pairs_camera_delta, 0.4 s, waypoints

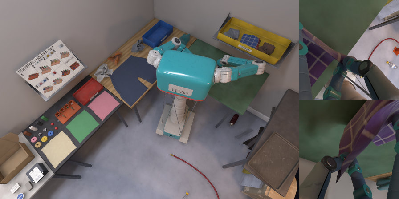R 721 -369 1730, 7 0 100, -77 -64 5, 0, tips 0 -4 124, 75 0 122, 0 4 127, -75 0 122. L 571 -186 1644, 56 65 51, 55 16 -82, 0, tips 0 -3 122, 83 0 119, 0 -9 128, -85 0 117. Base. Camera 2350, -8 -45 -89

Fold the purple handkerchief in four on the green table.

R: position x=-24 y=-17 z=+13 rotation rx=-3.0 ry=+3.9 rz=-1.5 thumb thumb_x=+0 thumb_y=+19 thumb_z=-13 index index_x=+1 index_y=+0 index_z=+0 middle middle_x=+0 middle_y=-31 middle_z=-20 ring ring_x=+0 ring_y=+0 ring_z=+0 | L: position x=-29 y=-21 z=+14 rotation rx=-0.2 ry=-0.2 rz=+1.1 thumb thumb_x=+0 thumb_y=-12 thumb_z=-8 index index_x=+1 index_y=+0 index_z=+0 middle middle_x=+0 middle_y=+29 middle_z=-18 ring ring_x=+0 ring_y=+0 ring_z=+0 | base forward=+0 left=+0 turn_left=+0.0
